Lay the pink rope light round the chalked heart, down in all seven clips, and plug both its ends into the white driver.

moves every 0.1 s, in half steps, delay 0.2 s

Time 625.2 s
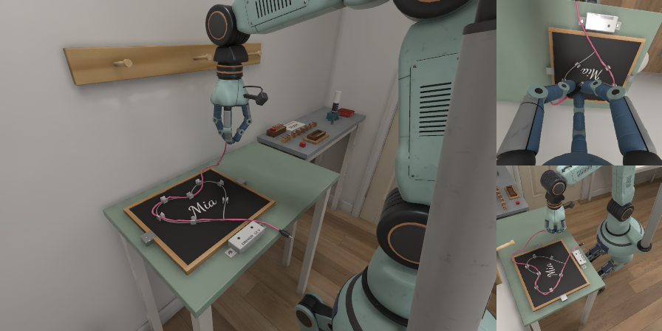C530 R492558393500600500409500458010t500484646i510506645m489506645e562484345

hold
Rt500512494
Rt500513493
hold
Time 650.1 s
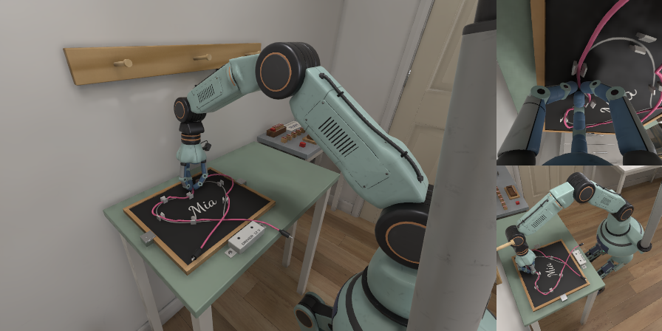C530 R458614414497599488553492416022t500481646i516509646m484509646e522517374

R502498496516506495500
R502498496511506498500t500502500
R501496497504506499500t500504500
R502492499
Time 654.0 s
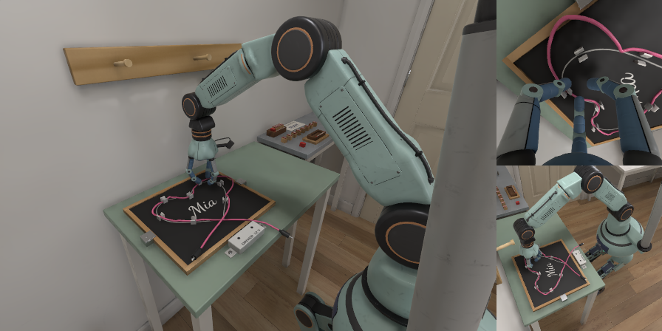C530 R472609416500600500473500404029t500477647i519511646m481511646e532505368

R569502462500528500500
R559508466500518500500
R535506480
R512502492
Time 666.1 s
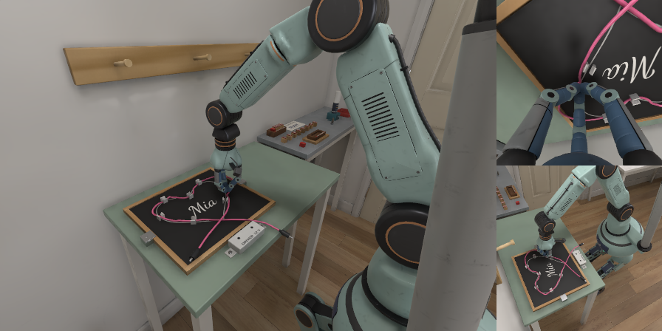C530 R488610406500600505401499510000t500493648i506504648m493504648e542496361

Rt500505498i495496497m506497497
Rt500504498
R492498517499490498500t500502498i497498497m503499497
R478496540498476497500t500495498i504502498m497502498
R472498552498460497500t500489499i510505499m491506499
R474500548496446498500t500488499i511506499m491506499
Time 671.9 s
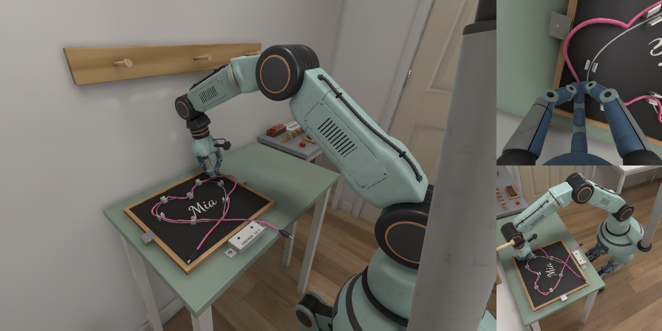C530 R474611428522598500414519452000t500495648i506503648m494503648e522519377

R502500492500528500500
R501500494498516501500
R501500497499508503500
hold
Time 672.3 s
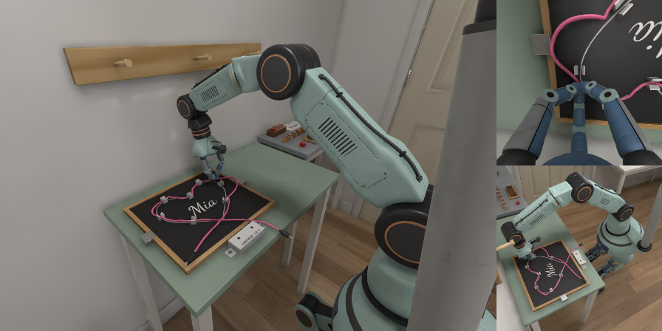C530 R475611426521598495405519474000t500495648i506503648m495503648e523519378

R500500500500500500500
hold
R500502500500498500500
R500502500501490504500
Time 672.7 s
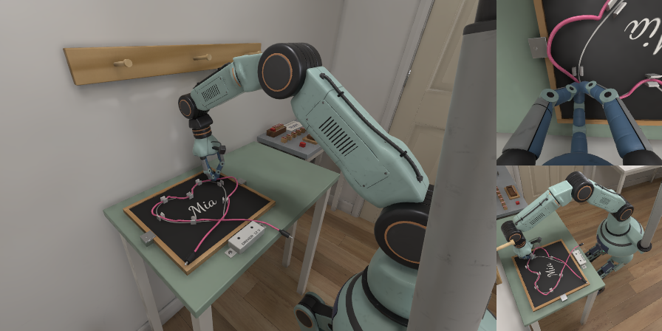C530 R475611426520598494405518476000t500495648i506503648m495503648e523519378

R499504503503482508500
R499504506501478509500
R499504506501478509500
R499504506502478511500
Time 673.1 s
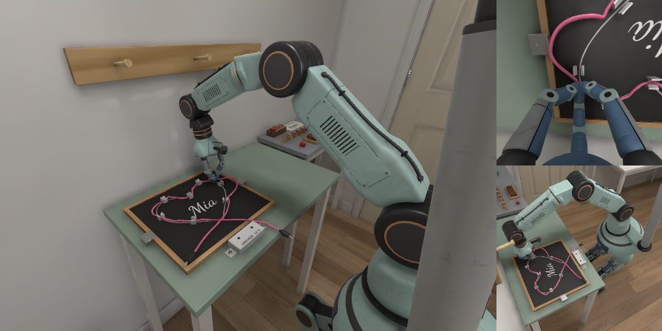C530 R475612426517599497406515468000t500495648i506503648m495503648e525517377

R500504507500478512500
R502506506500478512500
R502506506500480512500
R499502503500488507500
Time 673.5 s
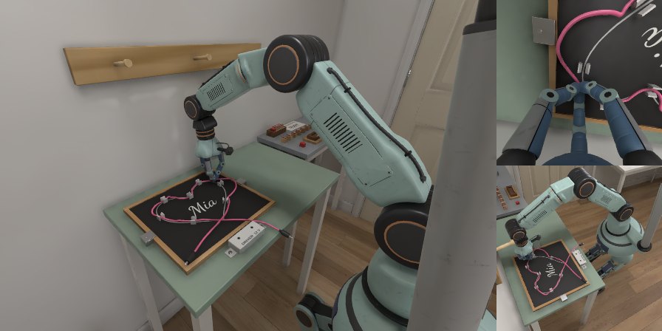C530 R475613428509600500412508453000t500495648i506503648m495503648e527514377

hold
hold
hold
Rt500524483i469483473m529484474
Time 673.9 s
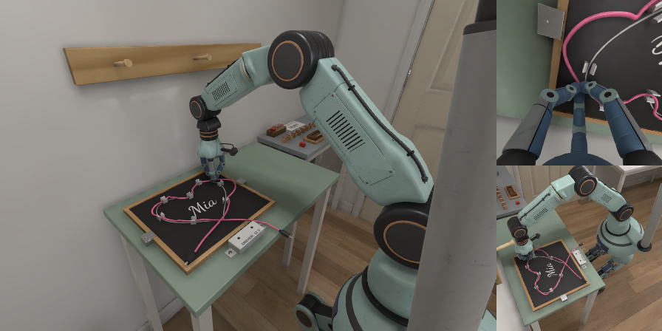C530 R474613429505600500416505446000t500495648i506503648m495503648e528513376

R499498503t500509492i485492487m513492488
R499498503499500503500t500490498i505503497m494504497
R501498502501500504500t500484499i512508499m487508499
R501494502501500504500t500483501i514510500m485510501
R499492503499500506500t500489501i511507501m489507502
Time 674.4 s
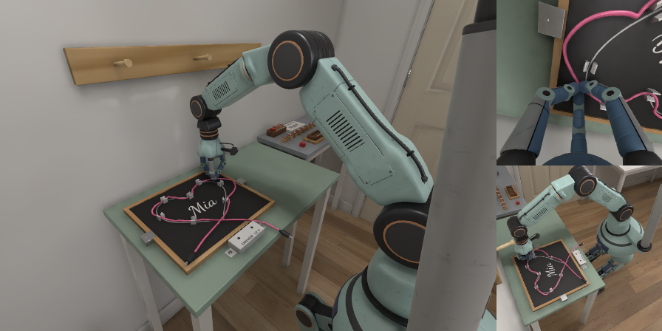C530 R474613429504600500416503446006t500487645i510505645m491505645e528513376

R499490503499500506500t500497500i504503500m495503501
R501488502m499500500
R501482502t500501500
R500476500
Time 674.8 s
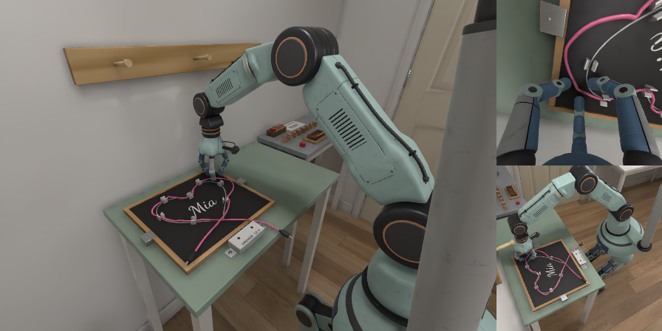C530 R474610429500600500416500446029t500477646i519511646m480511646e530511376

R500472500
R500472500
R498482501
hold
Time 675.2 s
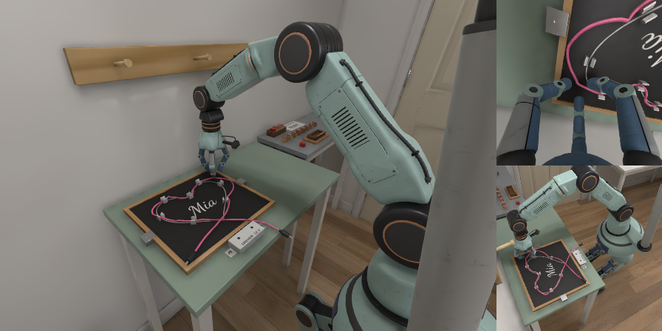C530 R475605430500600500416500446029t500478646i519511646m480511646e531509375

R500500500
hold
R503500493t500497500i502501500m498502500
R515498464500490500500
R527496432500478500500
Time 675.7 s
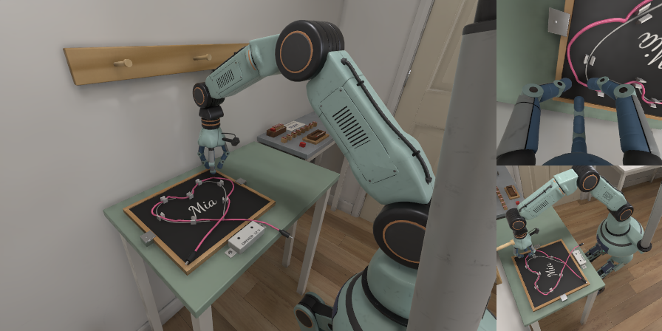C530 R474604429500600500416500446029t500478646i519511646m480511646e532509375

R534496416500474500500
R535498415499472498500
R535498415497472499500
R534500416498472501500
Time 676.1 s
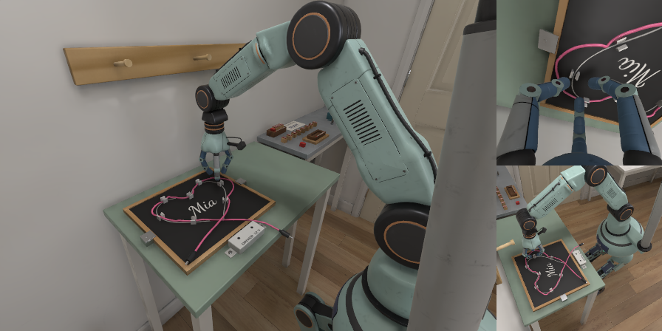C530 R480604415500600500425500434034t500475646i521512646m479513646e538499365

R530508425500476500500
R527516435500480500500
R523520444498486501500
R520520454498488501500
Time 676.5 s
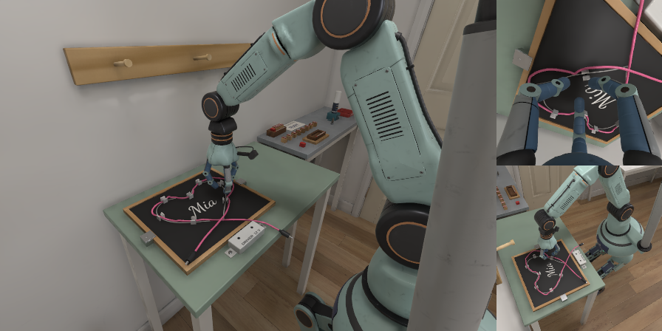C530 R488606396500600501440501420034t500475646i521513646m479513646e545493357

R510514472
R502506492499498498500
hold
hold
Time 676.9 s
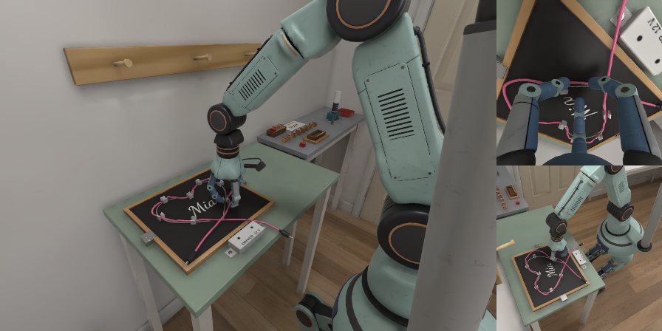C530 R490609390500600500445500417034t500475646i521513646m479513646e546492355

R503512501500502500500
R506522501500504500500
R504522502
R501516502
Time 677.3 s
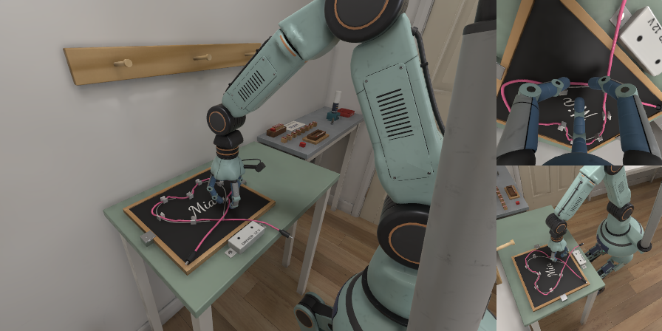C530 R491612390500600500444500417034t500475646i521513646m479513646e545492356

R500512500
R500508500
hold
hold
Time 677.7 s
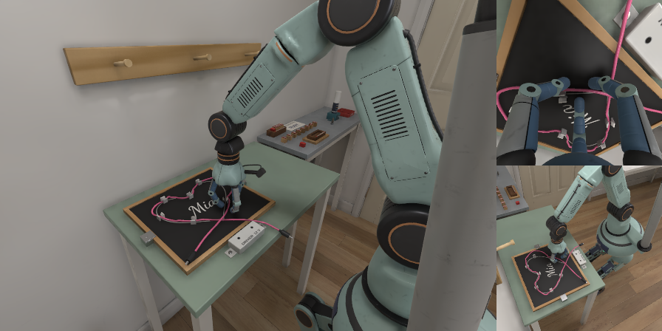C530 R491614390500600500443500418034t500475646i521513646m479513646e543493357

hold
R500502500
R500506500
R500506500
R500500500
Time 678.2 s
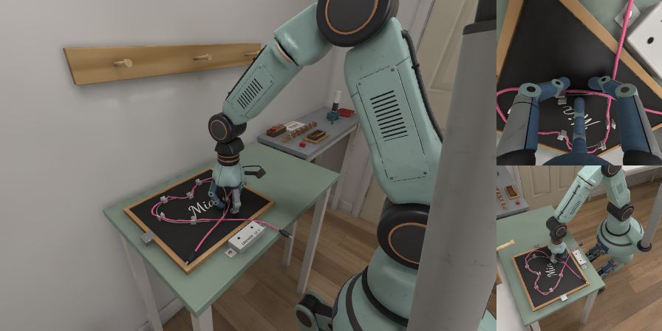C530 R491615390500600500443500418033t500475646i521513646m479513646e543493357

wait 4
Rm499500501
Rt500505500i497498500m503498500
hold
Ri497498500m504497500
Rt500505500i496498500m504498500
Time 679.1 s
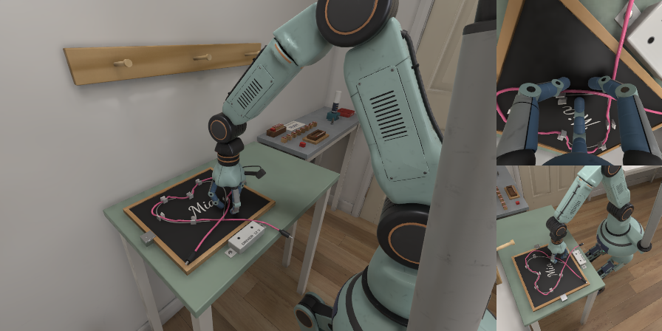C530 R491615390500600500443500418031t500477646i520512646m479512646e543493357

Ri496498500m503498500
Rt500505500i496498500m504498500
Rt500505500i496498500m504498500
Ri496498500m504498500
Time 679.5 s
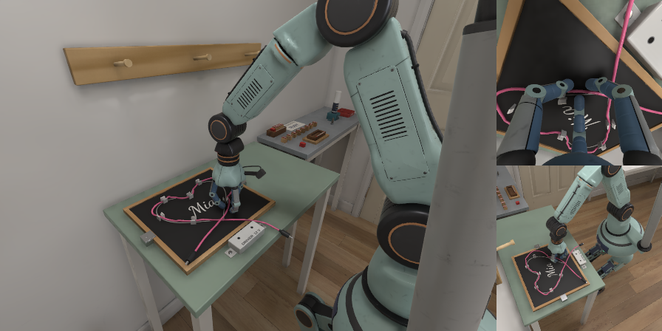C530 R491615390500600500443500418021t500483646i516510646m484510646e543493357

Rt500505500i496497500m504498500
Rt500505500i496497500m504498500
Ri496497500m504498500
Rt500505500i496498500m504497500
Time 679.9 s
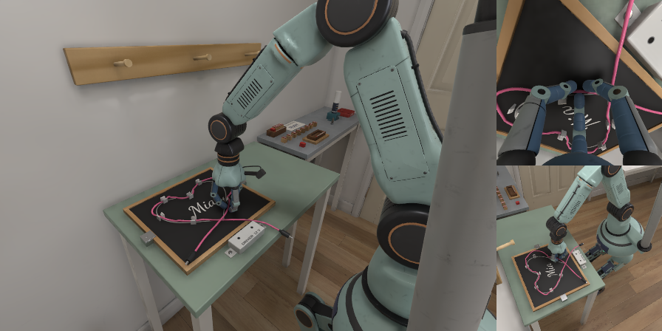C530 R491615390500600500443500418010t500488646i512507646m488507646e543493357

Rt500505500i495497500m504497500
Rt500506499i495497499m505497499
Rt500507499i494497499m506496499
Rt500503499i493496499m507496499
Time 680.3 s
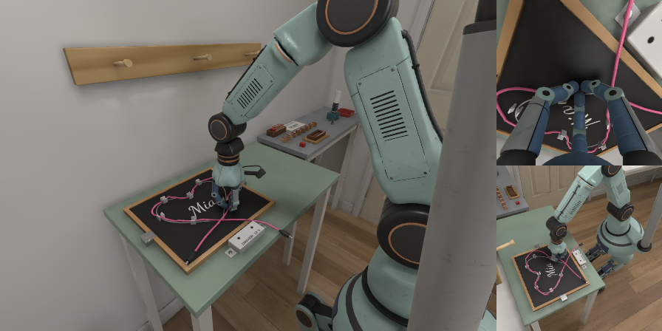C530 R491614391500600500443500418005t500491648i509505648m489507648e543493357

Rm502498499
Ri492496498
R502506499t500512494i487494492m513492492
Rt500521488i477487482m525486483
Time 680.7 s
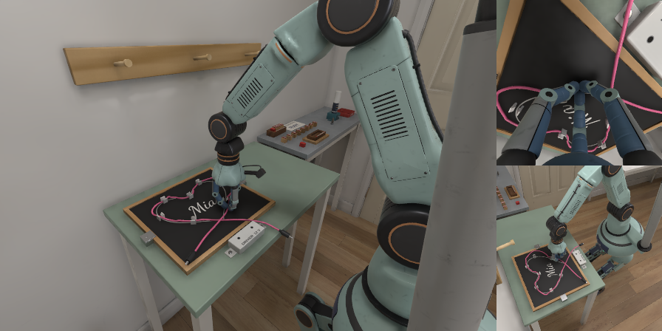C530 R491614390500600500443500418003t500492648i507503649m489506649e544493357

Rt500528481i469482470m535481471
R500504500i468482470m535480471
Rt500527481
Rm534480471
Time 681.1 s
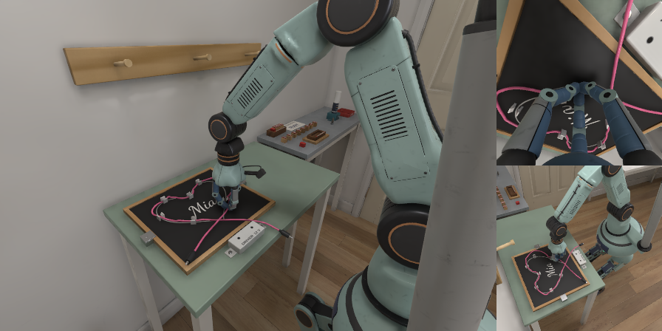C530 R491614390500600500443500418000t500495647i505503648m490506648e543493357

hold
hold
hold
hold
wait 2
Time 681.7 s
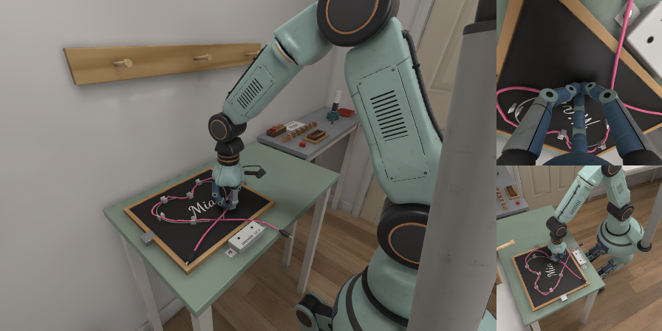C530 R491614390500600500443500418000t500495647i505503648m490506648e543493357

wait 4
R502492499
R499480498
R498468497500498500500
R498460497500496500500
R499454496500492500500
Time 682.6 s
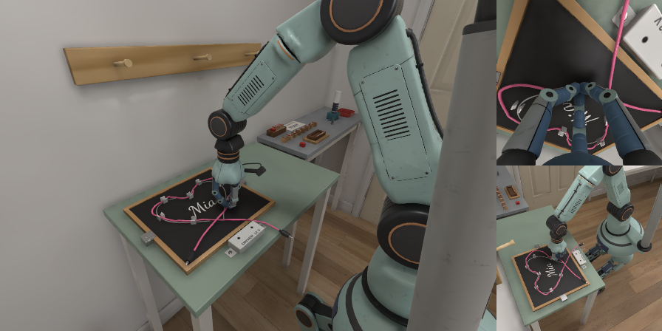C530 R491611390500600500444500417000t500495647i505503648m490506648e545492355

R498454494500486500500
R496456491500480500500
R497458488500478500500
R498466482500474500500
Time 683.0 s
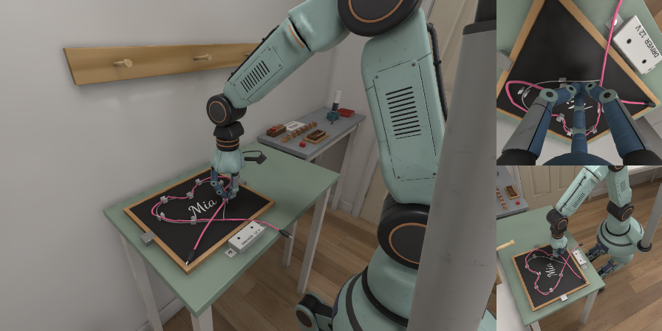C530 R491601389500600500452500412000t500495647i505503648m490506648e550489352

R500474478500470500500
R500480474499470498500
R497484473497472499500
R499492484498482501500
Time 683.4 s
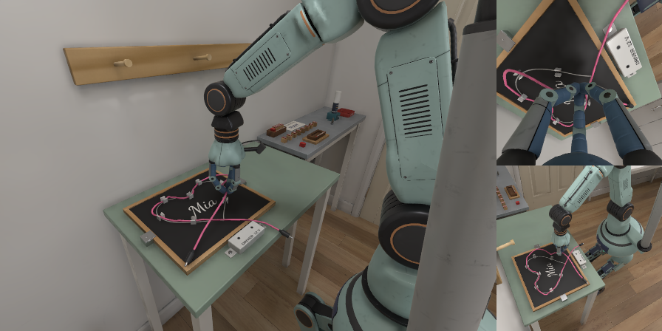C530 R490595384500600501472501404000t500495647i505503648m490506648e554487349

hold
hold
hold
R502502499499490498500
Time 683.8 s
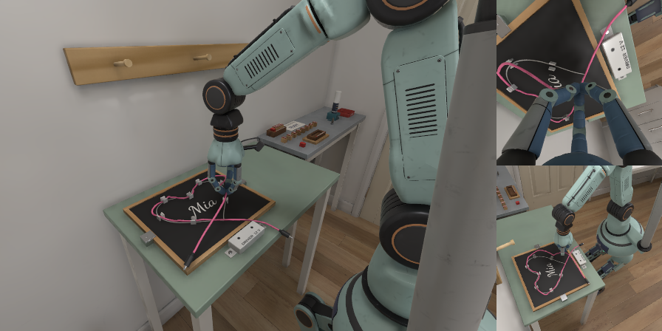C530 R490594382500600500479500402000t500495647i505503648m490506648e555486348

R504502499497480499500
R506502501497476499500
R506500501497476499500
R504502499499476498500
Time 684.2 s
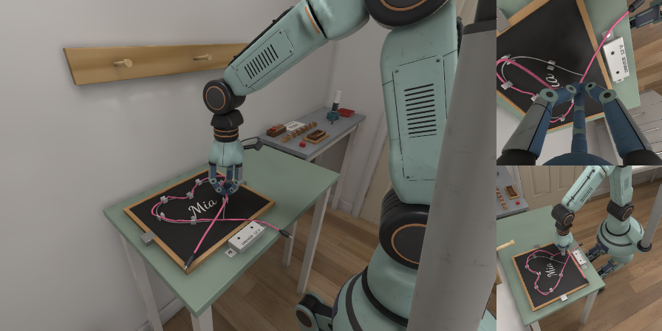C530 R491594382501600499494499400000t500495647i505503648m490506648e555486348

R506504498499476498500
R508512497501482502500
R507518496505488504500
R507520493506494506500
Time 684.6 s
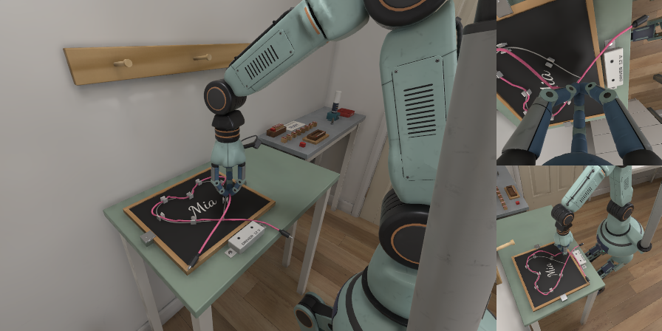C530 R493596381500600499509499400000t500495647i505503648m490506648e555486348

R505520492506496506500
R505522492508498505500
R505522492508498505500
R504514495
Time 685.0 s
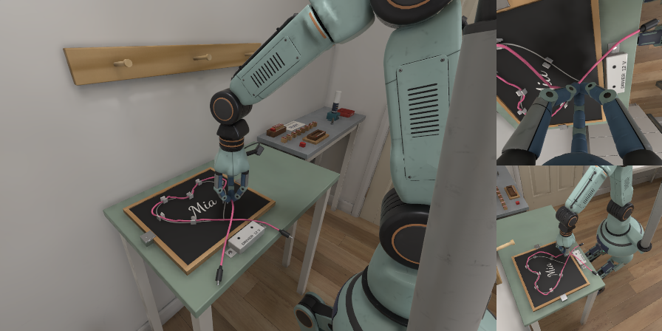C530 R493600380497600504511504401000t500495647i505503648m490506648e556486347

hold
hold
hold
hold
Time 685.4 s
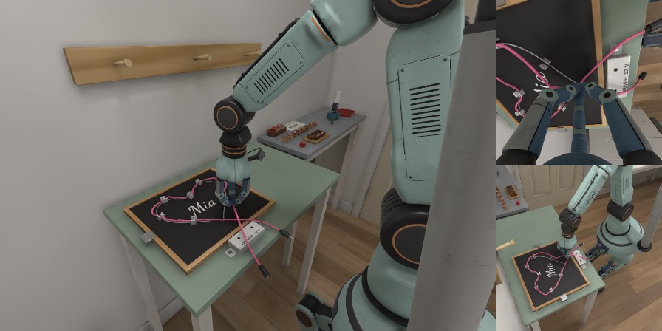C530 R494602380496600506512506401000t500495647i505503648m490506648e557486347

hold
R498490504495502496500
R495482508487504492500
R493480512483504489500
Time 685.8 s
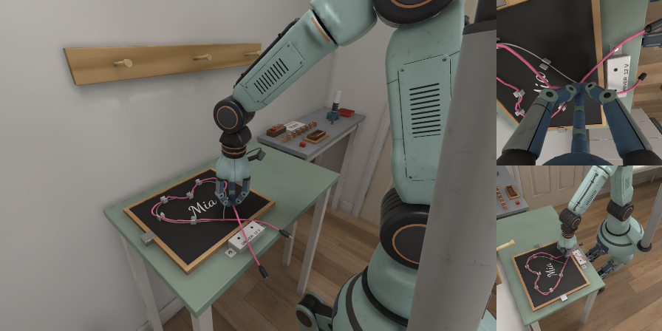C530 R494601380497600504511505401000t500495647i505503648m490506648e556486347

R493480512483504489500
R494480509486506490500
R495480508486508490500
R494484506490512492500
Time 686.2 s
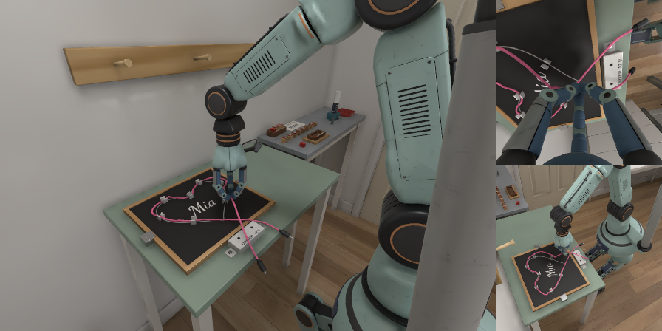C530 R493596382505600493508492401000t500495647i505503648m490506648e552488350

R494488506494516494500
R496490505496518498500
R498492504497520499500
R497494502497520499500
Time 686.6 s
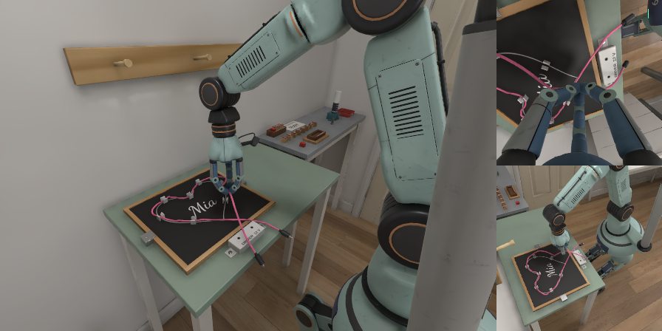C530 R492593383508599486496486401000t500495647i505503648m490506648e550489352

R498496501499518498500
R500498500499518498500
R499500498500518500500
R499500498500520500500
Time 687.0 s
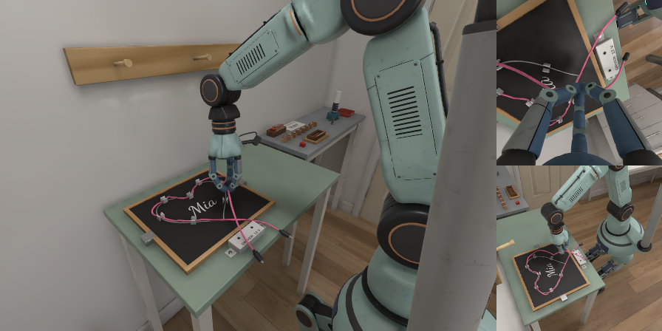C530 R491592383506598484482485403000t500495647i505503648m490506648e550489353

R499500498500520500500
R499500498500520500500
R499502498500518500500
R499502498500518500500
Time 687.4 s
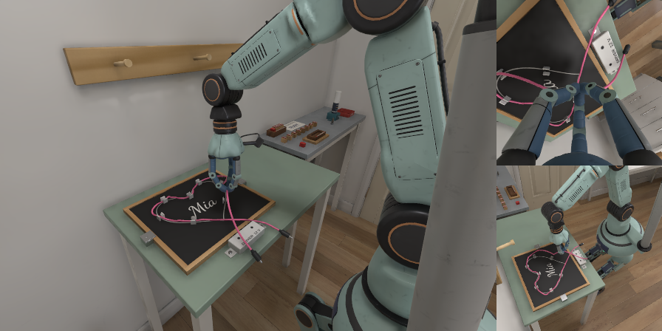C530 R491592383503598483468485407000t500495647i505503648m490506648e551489352

R499500498500518500500
R499500498500520500500
R501500497500518500500
R500500500500510500500
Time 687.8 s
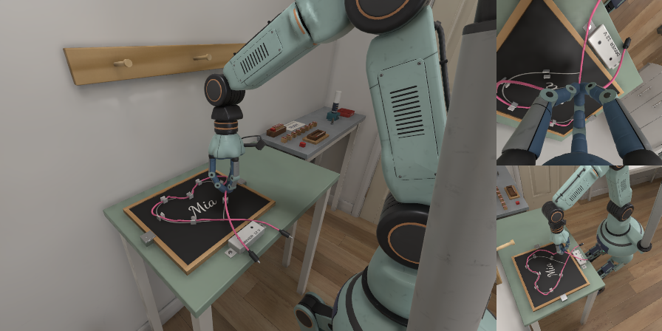C530 R491593382501598482455485412000t500495647i505503648m490506648e552488352

R500500500
hold
hold
hold
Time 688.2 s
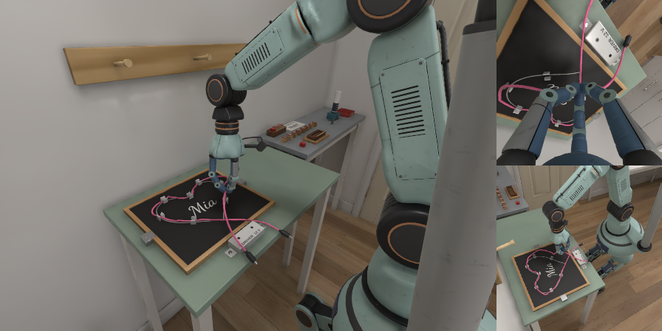C530 R491593382500598482451485414000t500495647i505503648m490506648e552488352

hold
hold
R499496503498502501500
R498494504496502501500
